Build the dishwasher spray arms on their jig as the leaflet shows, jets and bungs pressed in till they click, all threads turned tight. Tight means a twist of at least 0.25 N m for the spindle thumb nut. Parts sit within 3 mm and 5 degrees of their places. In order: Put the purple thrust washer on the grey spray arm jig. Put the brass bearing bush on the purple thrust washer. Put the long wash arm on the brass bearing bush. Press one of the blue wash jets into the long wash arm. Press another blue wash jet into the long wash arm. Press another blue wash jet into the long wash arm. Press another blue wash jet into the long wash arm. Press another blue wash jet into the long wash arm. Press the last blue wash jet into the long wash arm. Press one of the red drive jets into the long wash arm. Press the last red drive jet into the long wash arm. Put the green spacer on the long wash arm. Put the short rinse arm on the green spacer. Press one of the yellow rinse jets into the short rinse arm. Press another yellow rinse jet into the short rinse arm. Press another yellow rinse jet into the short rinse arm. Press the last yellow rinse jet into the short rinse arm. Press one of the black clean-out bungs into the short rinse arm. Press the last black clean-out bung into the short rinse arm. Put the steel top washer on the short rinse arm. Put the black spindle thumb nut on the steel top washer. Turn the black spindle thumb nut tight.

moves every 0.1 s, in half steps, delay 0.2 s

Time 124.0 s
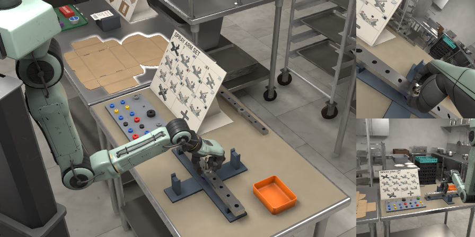C538 R509803558496600497588505547034t521527649i531580650m509580650r487552567e406761518

R499504498
R500504500498498501500
R500504500498498501500
R498504501
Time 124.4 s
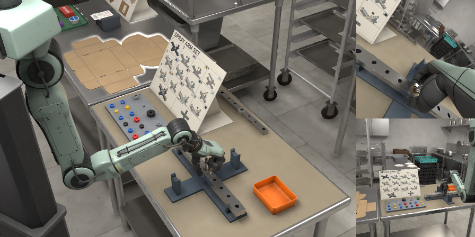C538 R509805557495600495588507547034t521527649i531580650m509580650r487552567e407761518

R498506501498500501500
hold
R499506498
hold
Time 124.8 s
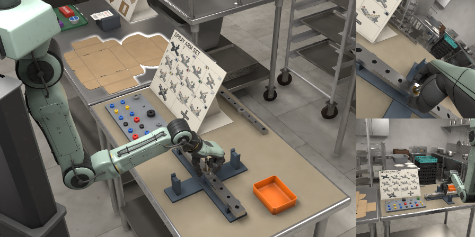C538 R509805557495600494588507548034t521527649i531580650m509580650r487552567e407761518

R497504499500500500500
R497504499499500498500
R500498500500500500500
hold
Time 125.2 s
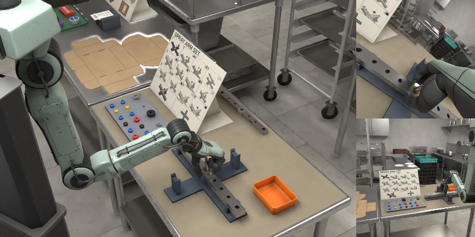C538 R509805557496600495588506548034t521527649i531580650m509580650r487552567e406761518

hold
R500498500
hold
Rt502534489
R500498500504502498500
R499498498507502497500
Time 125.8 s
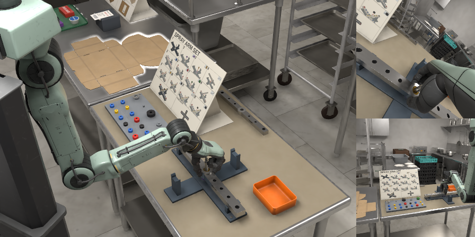C538 R509805557496600495588506548034t521527649i531580650m509580650r487552567e406761518

R498500496505502497500
hold
R499500498
hold
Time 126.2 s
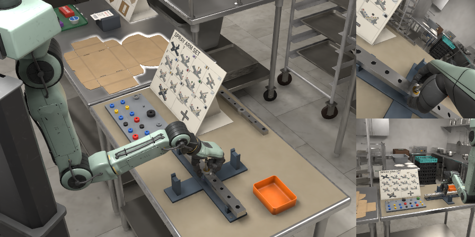C538 R509805557498600499588503547034t520527649i531580650m509580650r487552567e404761517

hold
R500502500t502519495i499490497m499492497
Rt500502500i500499500m500499500
R499500498t500499500i500501500m500501500
R499498498
R500488500i500501500m500501500
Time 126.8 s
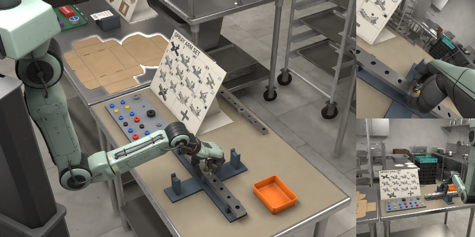C538 R509805557498600499588503547036t520525649i531580650m509581650r487552567e404761517

R500474500t500500499m500501500
R500458500t500496500i499504500m500504500
R500452500t500494500i499510500m500508500r500498505
R500462500m500508500r500496508
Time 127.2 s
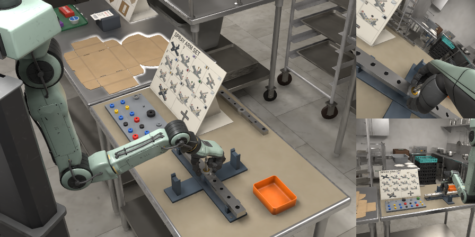C538 R509800557498600498588503547040t520524648i531583650m509584650r487552567e405761517

R500476500t500499500r500497508
Ri500501500m499502500r500499506
Rr500500504
Rr500500503
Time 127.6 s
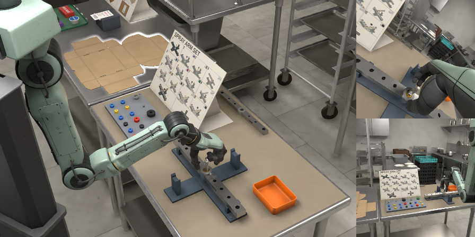C538 R509794557498600498588503547053t520520649i530592650m509591650r487548576e407761518

hold
Rr500500501
Rt499497501i499505501m500495497
Rt499487502i496516502m499479485
Rt500475501i493526500m499464463
